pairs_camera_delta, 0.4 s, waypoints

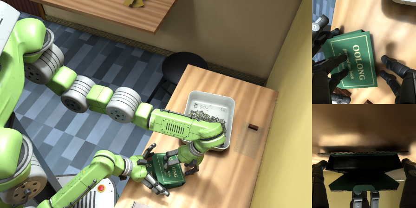R 16 258 1175, 77 22 60, -23 -78 58, 126, tips 19 -81 142, 18 84 142, -18 103 129, -18 -102 129. L 81 241 1169, -39 56 73, 92 22 32, 70, tips 18 43 147, 18 -43 147, -18 -43 147, -18 43 147. Base. Camera 1907, 0 -60 -80

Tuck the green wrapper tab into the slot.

R: position x=+0 y=+0 z=+0 thumb thumb_x=+0 thumb_y=+1 thumb_z=+0 index index_x=+0 index_y=-11 index_z=+5 middle middle_x=+0 middle_y=+0 middle_z=+0 ring ring_x=+0 ring_y=+0 ring_z=+0 | L: position x=+0 y=+0 z=+0 rotation rx=+0.0 ry=+0.0 rz=+0.0 grip=+1 thumb thumb_x=+0 thumb_y=+0 thumb_z=+0 index index_x=+0 index_y=-1 index_z=+0 middle middle_x=+0 middle_y=+0 middle_z=+0 ring ring_x=+0 ring_y=+1 ring_z=+0 | base forward=+0 left=+0 turn_left=+0.0
